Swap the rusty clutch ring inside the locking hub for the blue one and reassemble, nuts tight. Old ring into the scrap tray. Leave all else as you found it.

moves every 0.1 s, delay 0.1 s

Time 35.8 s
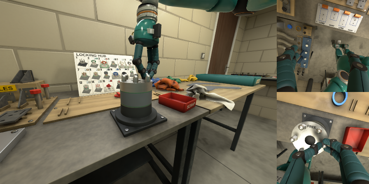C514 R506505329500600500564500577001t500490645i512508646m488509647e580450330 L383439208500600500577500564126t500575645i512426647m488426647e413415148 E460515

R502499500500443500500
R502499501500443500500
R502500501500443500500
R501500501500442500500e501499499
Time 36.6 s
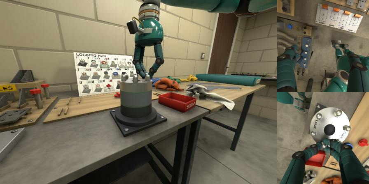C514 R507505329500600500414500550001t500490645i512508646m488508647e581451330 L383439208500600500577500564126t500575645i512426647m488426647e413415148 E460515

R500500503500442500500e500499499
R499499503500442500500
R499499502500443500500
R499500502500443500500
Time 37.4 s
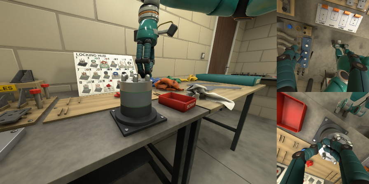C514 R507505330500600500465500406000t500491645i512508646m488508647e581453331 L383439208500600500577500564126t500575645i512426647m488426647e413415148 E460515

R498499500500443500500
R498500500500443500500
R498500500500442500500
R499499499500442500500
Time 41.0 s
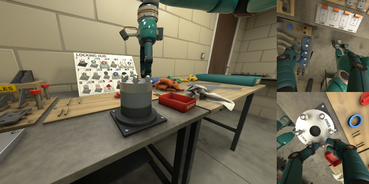C514 R506505329500600500511500599017t500482646i512517646m488517647e580451330 L383440208500600500577500564126t500575645i512426647m488426647e413415148 E460515

R499500500500557500500
R499500501500553500500t500504500i500496500m500495500
R499501500500534500500t500505500
Rt500505500i500495500m500494500
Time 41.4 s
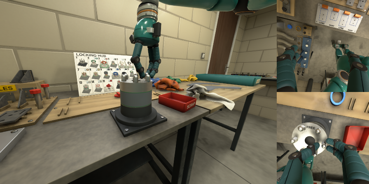C514 R506505329500600500579500562014t500484646i512515646m488515647e580450330 L383439208500600500577500564126t500575645i512426647m488426647e413415148 E460515

Rt500505500i500495500m500494500
Rt500505500i500495500m500494500
Rt500505500i500495500m500494499
Rt500500499i500495500m500493499
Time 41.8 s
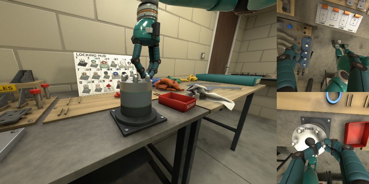C514 R506505329500600500581500558004t500489646i512510647m488510648e580450330 L383439208500600500577500564126t500575645i512426647m488426647e413415148 E460515

Rt500503498i500499499m500496498
Rt500507497i500496498m500494497
Rt500512495i500494497m500492496
R500500500500497500500m500491496
R501500500500477500500i500494497
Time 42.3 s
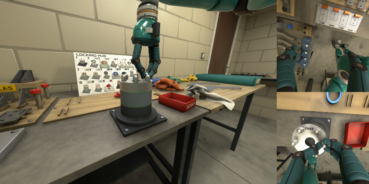C514 R506505329500600500581500559001t500490645i512508646m488509647e580450330 L383439208500600500577500564126t500575645i512426647m488426647e413415148 E460515

R501499500500456500500t500507497i500496498m500494497e502499499
R501499500500447500500m500494498
R501499500500445500500t500508496i500496498m500493497
R502499501501445500500t500509496i500495498
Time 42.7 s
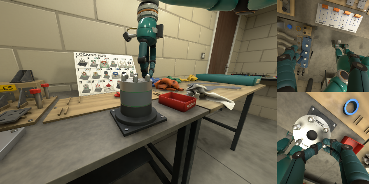C514 R506505329500600500529500596001t500490645i512508646m488509647e581449330 L383439208500600500577500564126t500575645i512426647m488426647e413415148 E460515

R501499501501445500500t500511495i500494497m500492496
R501498501500445500500m500492497e501499499
R501498502500444500500
R501498502500444500500
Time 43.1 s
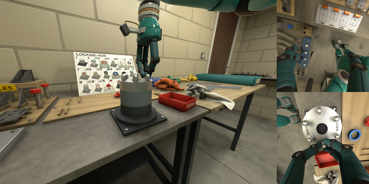C514 R507504329500600500449500586001t500490645i512508646m488508646e581450330 L383439208500600500577500564126t500575645i512426647m488426647e413415148 E460515

R501498502500445500500
R500498502500445500500
R500498502500445500500e500500500
R499498502500445500500
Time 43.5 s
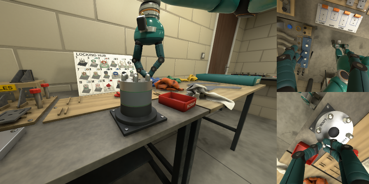C514 R507504329500600500402500519001t500490645i512508646m488508647e582451330 L383439208500600500577500564126t500575645i512426647m488426647e413415148 E460515

R499498502500445500500
R499498502500445500500
R498498502500445500500e500501500
R498498501501445500500
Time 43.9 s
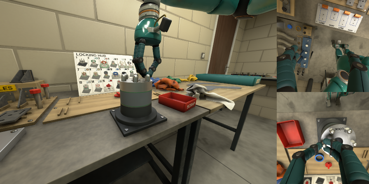C514 R507504330500600500420500440001t500491645i512509646m488508647e581452330 L383439208500600500577500564126t500575645i512426647m488426647e413415148 E460515

R498498501500444500500
R499500500500444500500
R499500500500445500500e499501501
R499499500500445499500
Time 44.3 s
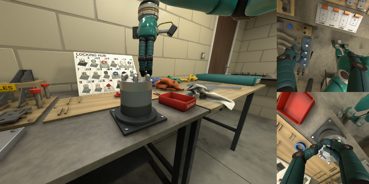C514 R507503330500600500491500400000t500491645i512508646m488508647e581453331 L383439208500600500577500564126t500575645i512426647m488426647e413415148 E460515

R499499500500448500500
R499500500500468500500
R499500500500489500500
R500500500t500508496i500495498m500494497
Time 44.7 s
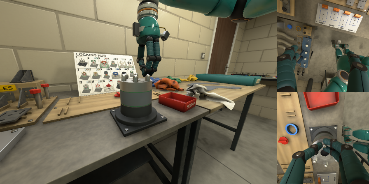C514 R506503330500600500549500413000t500491645i512509646m488508647e580454331 L383439208500600500577500564126t500575645i512426647m488426647e413415148 E460515

Rt500507498i500496499m500495498
Rt500506498
R500497500i500496499
R498494499500501500500m500495498
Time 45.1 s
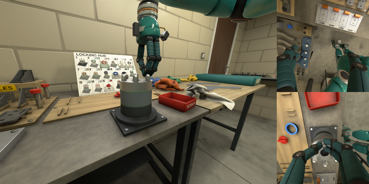C514 R506503330500600500549500413001t500491646i512509646m488509647e580454331 L383439208500600500577500564126t500575645i512426647m488426647e413415148 E460515

R489488496500507500500t500505498
R477484493500514500500
R464489488500521500500i500497499e461497511
R455496485500528500500e451500511
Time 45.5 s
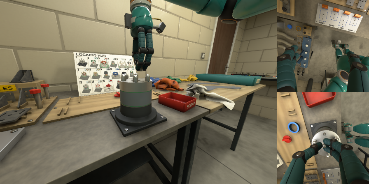C514 R499498328500600500535500406001t500491646i512509646m488509647e574454333 L383439208500600500577500564126t500575645i512426647m488426647e413415148 E460515

R451499484500531500500e446503509
R451502485500531500500e448502505
R453511486500532500500t500506497i500496498e450503501
R456519487500533501500t500505497m500496498
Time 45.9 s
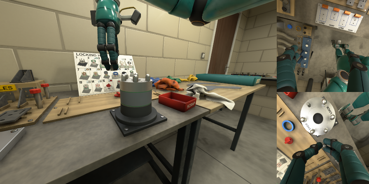C514 R478499322501600500490500400001t500491646i512509646m488509647e551454337 L383439208500600500577500564126t500575645i512426647m488426647e413415148 E460515

R461530490501533501500t500506497m500495498
R465537493500532501500
R467539494500532501500m500494498
R469540494500531501500i500496499
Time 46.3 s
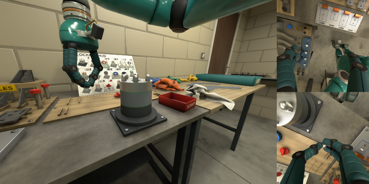C514 R461512318500600500444500417001t500491645i512509646m488509647e534460336 L383439208500600500577500564126t500575645i512426647m488426647e413415148 E460515

R472541494500529501500
R476541495500526500500
R486534497500518500500e487515495
R496525499500509501500
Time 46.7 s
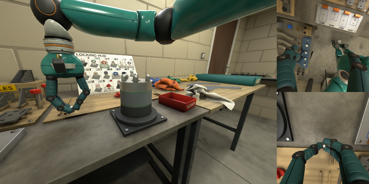C514 R449531315501600500415501447001t500491645i512509646m488508647e522469333 L383439208500600500577500564126t500575645i512426647m488426647e413415148 E460515

R500516500
R500511499500501500500t500505498i500497498m500496498
R500507500
R500505500i500497499
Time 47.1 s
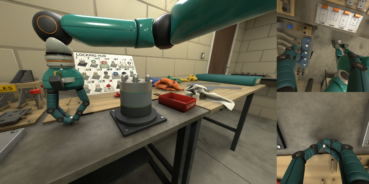C514 R449537315500600500413500451001t500490645i512509646m488509647e521473333 L383439208500600500577500564126t500575645i512426647m488426647e413415148 E460515

hold
hold
hold
Rt500502499i500498499m500498499
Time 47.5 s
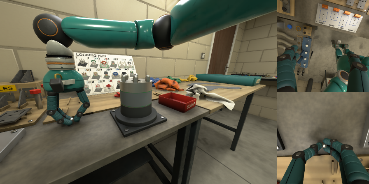C514 R449538315500600500413500451001t500491645i512509646m488509647e521474333 L383439208500600500577500564126t500575645i512426647m488426647e413415148 E460515

Rt500499500i500500499m500499500
Rt500498500i500502500m500501500
Rt500497500i500503500m500503500
Rt500497500i500505501m500505500
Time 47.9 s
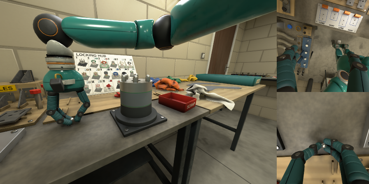C514 R449538315500600500413500451004t500489645i512510646m488509647e521474333 L383439208500600500577500564126t500575645i512426647m488426647e413415148 E460515

Rt500495500i500507500m500508500
Ri500506500m500506500
Rt500497500i500503500
Rt500498500m500501500
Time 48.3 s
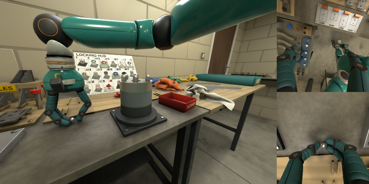C514 R449538315500600500413500451015t500484645i512516646m488516647e521474333 L383439208500600500577500564126t500575645i512426647m488426647e413415148 E460515

hold
R500491500500502500500
R500475500500506500500
R503462501500515500500
R510458502500527500500
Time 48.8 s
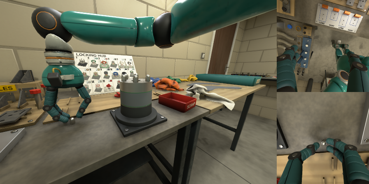C514 R449533315500600500411500455017t500482645i512517646m488517647e521472333 L383439208500600500577500564126t500575645i512426647m488426647e413415148 E460515

R519459504500539500500e518475506
R527462505500547500500e526476507
R532463507500551500500e530477506
R534462507500552500500e532476504
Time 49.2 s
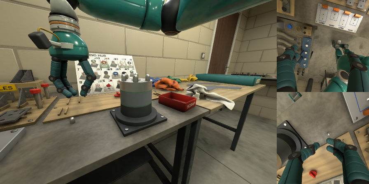C514 R457515317500600500400500508017t500482645i512517646m488517647e529461335 L383439208500600500577500564126t500575645i512426647m488426647e413415148 E460515

R535466506499552500500e533478502
R536472505499552499500e535482501
R538481503499552499500e536484499
R540491501500552500500
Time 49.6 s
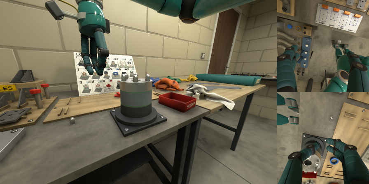C514 R472500319499600500436500577017t500482645i512517646m488517647e544452336 L383439208500600500577500564126t500575645i512426647m488426647e413415148 E460515

R535499499500545500500
R527506498499532499500
R516506499500518499500
R506503500
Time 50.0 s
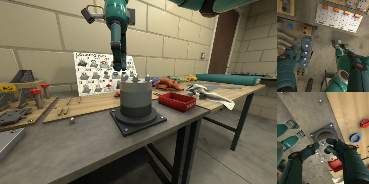C514 R487499319500600500495500600017t500482645i512517646m488517647e559449335 L383439208500600500577500564126t500575645i512426647m488426647e413415148 E460515

R500501500500501500500
hold
hold
R500506500
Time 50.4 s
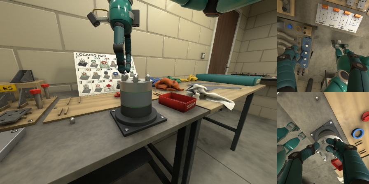C514 R489500319500600500501500600017t500482645i512517646m488517647e561449335 L383439208500600500577500564126t500575645i512426647m488426647e413415148 E460515

R500512500
R500514500
R500511500t500504500i500496500m500495500
R500506500t500505500m500494500
